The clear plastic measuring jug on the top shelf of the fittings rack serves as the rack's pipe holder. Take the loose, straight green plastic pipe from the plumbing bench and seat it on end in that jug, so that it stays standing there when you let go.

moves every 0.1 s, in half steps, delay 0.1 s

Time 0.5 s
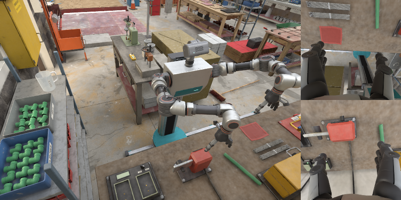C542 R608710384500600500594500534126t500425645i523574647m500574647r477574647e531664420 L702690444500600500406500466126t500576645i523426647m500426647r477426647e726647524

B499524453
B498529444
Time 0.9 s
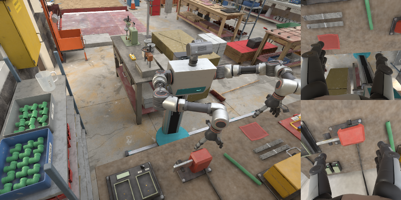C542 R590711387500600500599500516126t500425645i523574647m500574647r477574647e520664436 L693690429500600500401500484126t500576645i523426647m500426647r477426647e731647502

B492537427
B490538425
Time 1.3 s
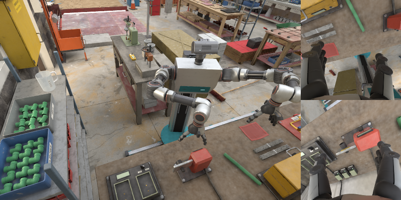C542 R570710396500600500600500496126t500425645i523574647m500574647r477574647e513664455 L680690417500600500400500504126t500576645i523426647m500426647r477426647e732647483

B485532432
B485529438
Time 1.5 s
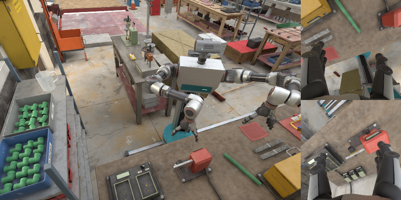C542 R558710407500600500598500482126t500425645i523574647m500574647r477574647e509664477 L670690412500600500402500518126t500576645i523426647m500426647r477426647e729647467

B485524445
B486519453
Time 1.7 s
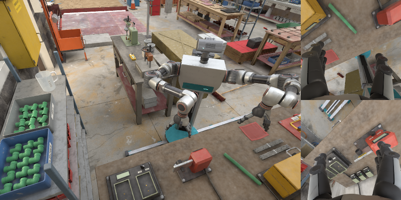C542 R552710413500600500597500475126t500425645i523574647m500574647r477574647e508664483 L664690411500600500403500525126t500576645i523426647m500426647r477426647e728647464

B489515463
B493510475
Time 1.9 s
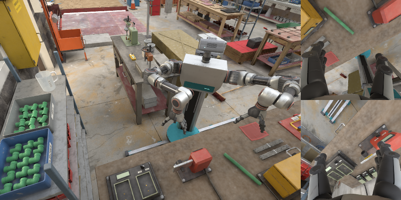C542 R545710422500600500595500468126t500425645i523574647m500574647r477574647e508664498 L657690410500600500405500532126t500576645i523426647m500426647r477426647e724647456

B496504487
hold
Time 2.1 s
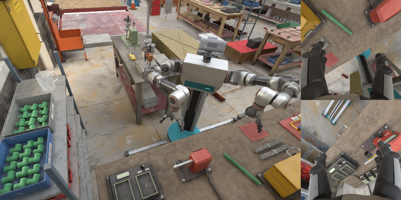C542 R544710424500600500594500466126t500425645i523574647m500574647r477574647e507664500 L655690410500600500406500534126t500576645i523426647m500426647r477426647e723647455

hold
hold
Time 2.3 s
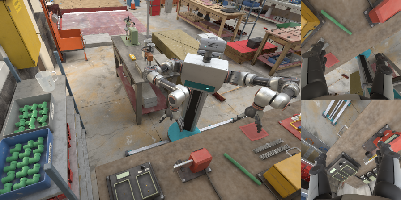C542 R543710424500600500594500465126t500425645i523574647m500574647r477574647e507664501 L654690410500600500406500535126t500576645i523426647m500426647r477426647e723647454

hold
hold
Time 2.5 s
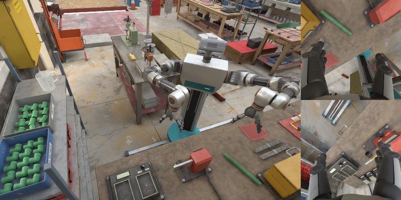C542 R543711424500600500594500466126t500425645i523574647m500574647r477574647e507664501 L654690410500600500406500534126t500576645i523426647m500426647r477426647e723647454

L516510483500496500500t500494500i500506500m500506500r500506500
L532522461500490500500t500489500i500511500m500511500r500511500
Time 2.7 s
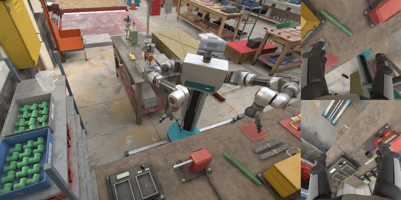C542 R543710424500600500594500466126t500425645i523574647m500574647r477574647e507664501 L656691408500600500406500533126t500574645i523428647m500428647r477428647e723647454

L546536443500480500500t500488500i500511500m500511500r500511500
L557546433500470500500t500490500i500511500m500511500r500511500
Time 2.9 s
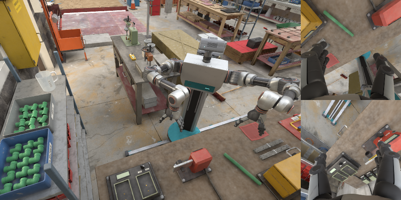C542 R543710424500600500594500466126t500425645i523574647m500574647r477574647e507664501 L660695402500600500404500526112t500566645i523436647m500436647r477436647e724650453

L560552430500466500500t500493500i500511500m500511500r500511500
L559556432498468499500t500494500i500511500m500511500r500511500
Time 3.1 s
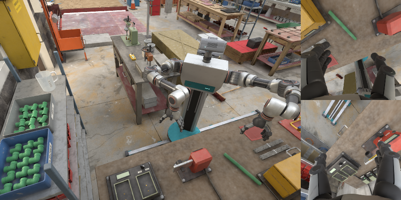C542 R543711424500600500594500466126t500425645i523574647m500574647r477574647e507664501 L666699396500600501401500517103t500562646i523441647m500441647r477441647e725652453

L553564436498468499500t500494500i500511500m500511500r500511500
L552570439498466499500t500493500i500509500m500509500r500509500e497526488
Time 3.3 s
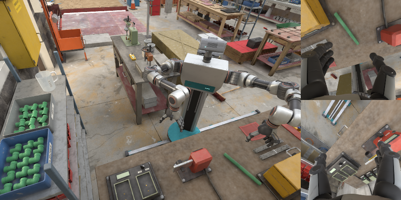C542 R543710424500600500594500466126t500425645i523574647m500574647r477574647e507664501 L673708387500600501400500501091t500558646i523449647m500449647r477449647e725657451

L548576442498466499500t500492499i500504500m500504500r500504500
L544580447498466499500t500491499i500503500m500503500r500503500
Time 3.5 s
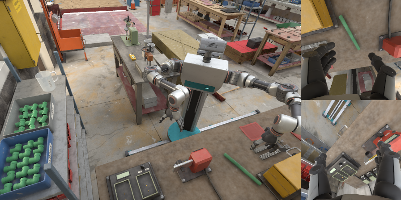C542 R543710424500600500594500466126t500425645i523574647m500574647r477574647e507664501 L678714382500600501400500491084t500556646i523453647m500453647r477453647e725658450

L539586454498466499500t500498500i500501500m500501500r500501500
L533590458498468499500t500495501i500506500m500506500r500506500
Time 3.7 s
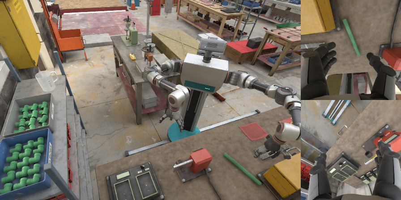C542 R543710424500600500594500466126t500425645i523574647m500574647r477574647e507664501 L684726375500600501403500475078t500551645i523454647m500454647r477454647e724665448

L528596464498468499500t500499500i500501500m500501500r500501500
L523598471498466499500t500497500i500501500m500501500r500501500
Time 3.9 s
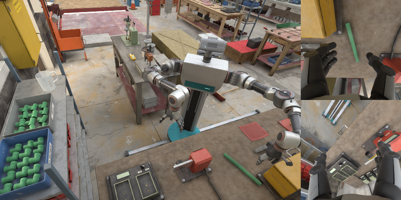C542 R543710424500600500594500466126t500425645i523574647m500574647r477574647e507664501 L686733372500600501406500466075t500550646i523457647m500457647r477457647e723668447

L516598478498468499500t500487499i500505500m500505500r500505500
L511594485498470499500t500498500i500499500m500499500r500499500
